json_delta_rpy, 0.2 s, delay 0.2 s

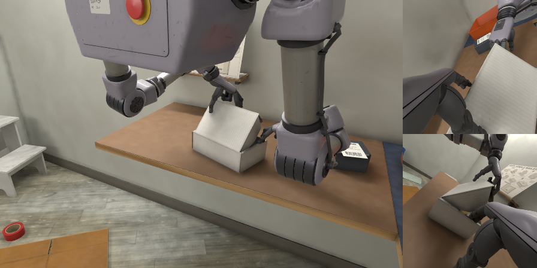R 474 -62 897, 8 25 -96, 23 94 26, 96, tips 15 -12 123, 26 106 124, 5 107 125, -11 40 66, -27 38 60. L 502 165 984, -2 2 -100, -75 67 3, 96, tips 15 9 123, 25 -100 126, 5 -106 125, -11 -40 66, -27 -38 60. Base. Camera -364 -366 1350, 73 54 -42, 60 -80 2

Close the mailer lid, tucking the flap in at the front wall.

{"right": {"grip": 0.92}, "left": {"grip": 0.99, "index": {"index_x": 0.7, "index_y": -3.6, "index_z": -0.8}}}
